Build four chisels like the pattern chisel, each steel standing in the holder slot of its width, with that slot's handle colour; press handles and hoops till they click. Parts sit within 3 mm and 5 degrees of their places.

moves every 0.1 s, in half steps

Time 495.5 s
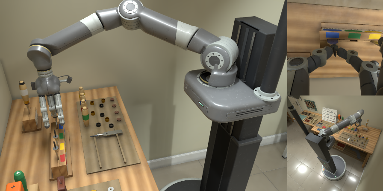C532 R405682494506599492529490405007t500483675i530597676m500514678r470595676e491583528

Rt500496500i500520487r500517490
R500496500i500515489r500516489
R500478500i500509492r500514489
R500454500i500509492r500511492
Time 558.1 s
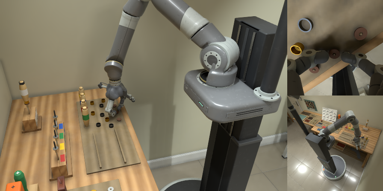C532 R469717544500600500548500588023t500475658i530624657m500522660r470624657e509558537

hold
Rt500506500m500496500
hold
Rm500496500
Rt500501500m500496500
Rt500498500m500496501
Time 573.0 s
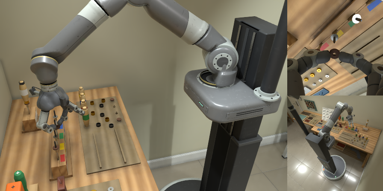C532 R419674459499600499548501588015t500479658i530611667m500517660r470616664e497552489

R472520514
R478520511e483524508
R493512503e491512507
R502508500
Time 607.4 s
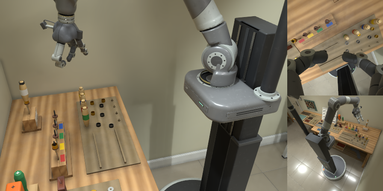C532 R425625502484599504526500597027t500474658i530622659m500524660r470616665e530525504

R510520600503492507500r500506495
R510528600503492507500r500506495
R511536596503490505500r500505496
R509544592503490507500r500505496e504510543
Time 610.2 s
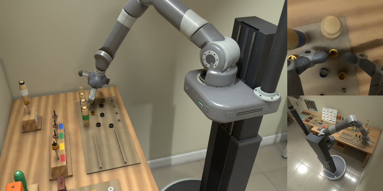C532 R432711566465594505499494600027t500474658i530622659m500524660r470625656e512566547

R500536498
R500530498
R502524500
R502516500
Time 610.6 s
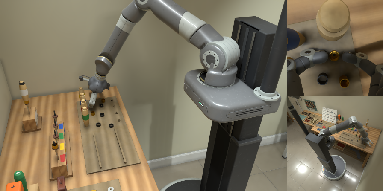C532 R432718566466594505499494600027t500474658i530622659m500524660r470625656e509571548

R500508500
hold
hold
Rt500504500i500502498m500496500
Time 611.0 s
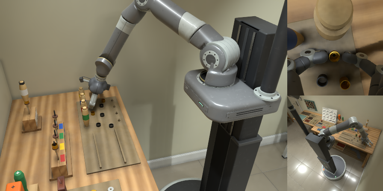C532 R432719566465594505499494600026t500474658i530622659m500524660r470625656e509572548

Rt500505500m500495500
Rm500495500
Rt500503500m500495500
Rt500499500m500498499r500499501
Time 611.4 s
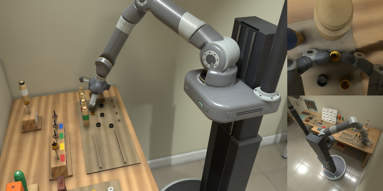C532 R432719566465594505499494600018t500478658i530621660m500519661r470625656e509572548

Rt500500499i500500499m500496498r500495505
Ri500497502r500493506
R500496500t500503499i500496503m500496498r500493506
R500488500i500498501r500493506
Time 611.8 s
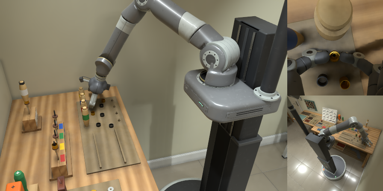C532 R432718566465594505499494600017t500477657i530613666m500518660r470618663e509572548

R500470500i500501500r500493505
R500450500r500495503
R500426498i500502498
R501410494i500499501r500495503e538438491
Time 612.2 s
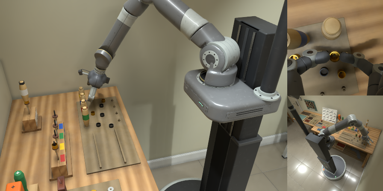C532 R432705566465594506499494600017t500478658i530614666m500518660r470612667e513564546

R499402478i500496503r500494504
R495406463
R492414444i500500499
R490424430i500501499r500498501
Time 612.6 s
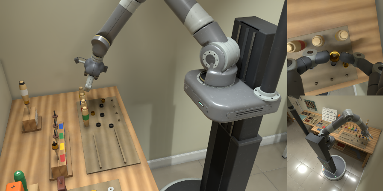C532 R431687558465593506499494600017t500478658i530610669m500518660r470606671e519549539

R489434420498502500500i500499500
R488442411498504500500i500495503
R489452408500510500500
R488460403500514500500e493466418
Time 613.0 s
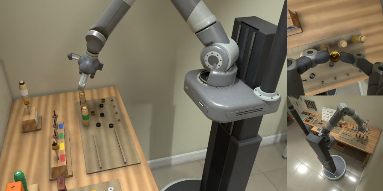C532 R428673537465593507505494600017t500478658i530607670m500518660r470605671e520538523

R486466399498516498500
R486470401498518498500
R486476397498520500500
R487482395498520500500
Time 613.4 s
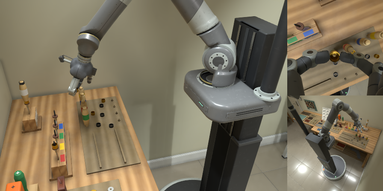C532 R425667514467594511520496598017t500478658i530607670m500518660r470605671e518532504

R487486395500520500500
R486492397500520500500
R485498395498520500500
R485504395498520500500e488512430
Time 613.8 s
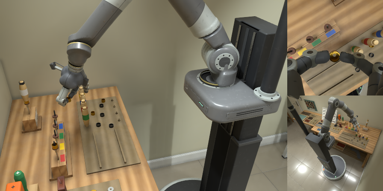C532 R422666491469594515535497594017t500478658i530606670m500518660r470605671e516532485

R486510397500518500500e486518431
R486516397500516500500
R488524401500516502500
R487530407500512502500
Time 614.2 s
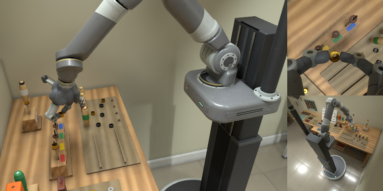C532 R420670469470594518547497588017t500478658i530606670m500518660r470605671e513537469

R490530428500506500500
R495526453
R497516477498500502500
hold
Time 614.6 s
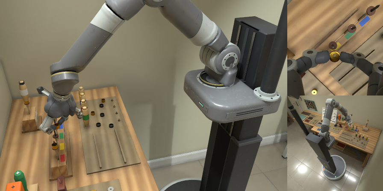C532 R418675460471594519548498588017t500478658i530606670m500518660r470605671e510543461

hold
hold
R483510504500500498500
R471518508
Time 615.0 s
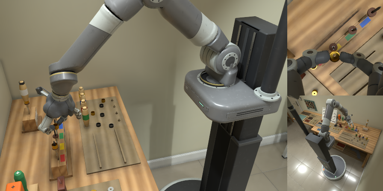C532 R416676460471594519548497587017t500478658i530606670m500518660r470605671e509544462

R479518507
R493512503
R500508500
R500512500
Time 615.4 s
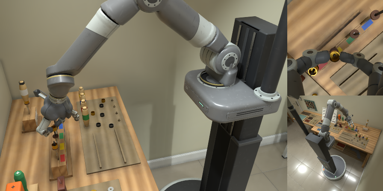C532 R414679461471594519548497588017t500478658i530606670m500518660r470605671e506547462

R498518500
R500522498
R501520496
R499520496
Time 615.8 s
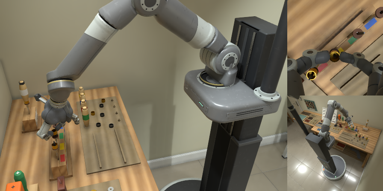C532 R414683460471594519548497588017t500478658i530606670m500518660r470605671e504549460

R499518496
R498514498
R500508498
R500506498
